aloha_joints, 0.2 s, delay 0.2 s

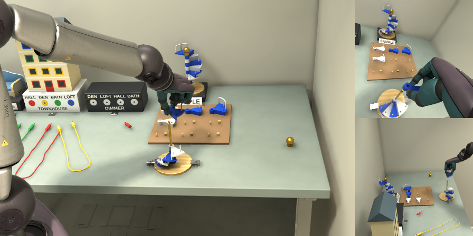R joints 7 9 10 111 40 25 -37, 531 101 985, 2 24 -97, 97 22 8, 0, tips 16 35 124, 16 55 125, 7 45 63, -10 43 56, -22 42 51. Torso joints 588. Base. Camera -50 -759 1549, 50 71 -50, 79 -61 -8
[0.125, 0.160, 0.175, 1.936, 0.692, 0.440, -0.654, 0.00, 0.016, 0.035, 0.124, 0.016, 0.055, 0.125, 0.007, 0.045, 0.063, -0.010, 0.043, 0.056, -0.022, 0.042, 0.051, 0.588, 0.000, 0.000, 0.000]

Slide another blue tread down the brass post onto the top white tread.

[0.078, 0.195, 0.167, 1.963, 0.621, 0.341, -0.586, 0.00, 0.017, 0.044, 0.122, 0.018, 0.047, 0.123, 0.007, 0.045, 0.063, -0.010, 0.043, 0.056, -0.022, 0.042, 0.051, 0.588, 0.000, 0.000, 0.000]
